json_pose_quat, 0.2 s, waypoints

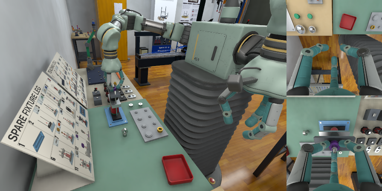R 523 -126 185, 0 0 -100, -50 -86 0, 27, tips 0 -22 146, 19 11 147, -19 11 146. L 328 367 302, -1 -1 -100, 49 -87 0, 36, tips 0 26 146, 22 -13 147, -22 -13 147. Base. Camera 630 490 505, -35 -79 -51, -92 38 4
{"right": {"position": [0.523, -0.126, 0.185], "rotation": [0.002, 0.965, -0.261, 0.001], "gripper": 0.027, "thumb": [0.000, -0.022, 0.146], "index": [0.019, 0.011, 0.147], "middle": [-0.019, 0.011, 0.146]}, "left": {"position": [0.328, 0.367, 0.302], "rotation": [0.002, 0.967, 0.255, -0.003], "gripper": 0.036, "thumb": [0.000, 0.026, 0.146], "index": [0.022, -0.013, 0.147], "middle": [-0.022, -0.013, 0.147]}, "base": [0.000, 0.000, 0.000]}

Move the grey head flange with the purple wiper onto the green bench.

{"right": {"position": [0.523, -0.126, 0.186], "gripper": 0.010, "thumb": [0.000, -0.016, 0.144], "index": [0.010, 0.006, 0.143], "middle": [-0.011, 0.006, 0.143]}, "left": {"position": [0.328, 0.366, 0.302], "rotation": [0.001, 0.969, 0.248, 0.000], "middle": [-0.023, -0.013, 0.147]}}
